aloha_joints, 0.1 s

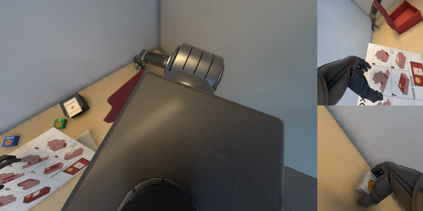R joints 5 44 -8 63 27 -31 18, 469 -561 796, 1 -16 -99, 93 -36 7, 65, tips 13 0 104, 18 78 106, 3 78 105, -10 79 102, -23 80 90. L joints 40 56 -38 109 82 -68 -44, 506 218 1063, 24 6 -97, -24 97 0, 67, tips 13 1 104, 18 -79 105, 3 -79 105, -11 -80 102, -23 -79 90. Torso joints 843. Base. Head -66 68. Camera 76 -53 1487, 15 -34 -93, -91 -40 0
[0.700, 0.981, -0.656, 1.895, 1.424, -1.185, -0.773, 0.83, 0.013, 0.001, 0.104, 0.018, -0.079, 0.105, 0.003, -0.079, 0.105, -0.011, -0.080, 0.102, -0.023, -0.079, 0.090, 0.081, 0.774, -0.132, 1.094, 0.478, -0.548, 0.310, 0.81, 0.013, 0.000, 0.104, 0.018, 0.078, 0.106, 0.003, 0.078, 0.105, -0.010, 0.079, 0.102, -0.023, 0.080, 0.090, 0.843, 0.000, 0.000, 0.000, -1.155, 1.188]

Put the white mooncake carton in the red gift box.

[0.700, 0.981, -0.656, 1.895, 1.424, -1.185, -0.773, 0.84, 0.012, 0.001, 0.104, 0.018, -0.079, 0.105, 0.003, -0.079, 0.105, -0.011, -0.079, 0.102, -0.022, -0.078, 0.090, 0.081, 0.774, -0.132, 1.093, 0.478, -0.548, 0.310, 0.67, 0.013, 0.008, 0.104, 0.018, 0.073, 0.106, 0.003, 0.072, 0.105, -0.010, 0.074, 0.102, -0.023, 0.074, 0.092, 0.843, 0.000, 0.000, 0.000, -1.154, 1.187]
